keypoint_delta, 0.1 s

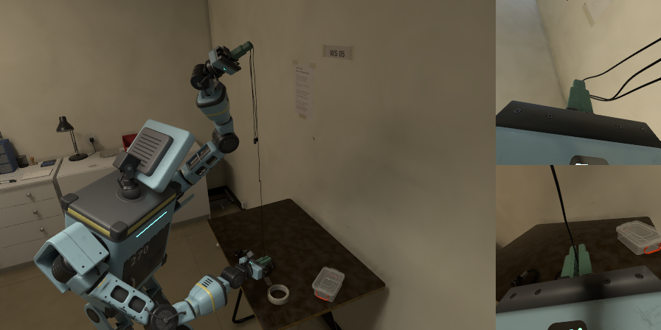R 23 931 1112, 69 20 69, 71 0 -71, 5. L -3 46 1087, 83 -45 -33, 53 44 73, 0. Camera 1084, -3 39 92, 100 7 0

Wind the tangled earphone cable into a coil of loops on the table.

R500500500503500497497500503 L500500500502502503498498497
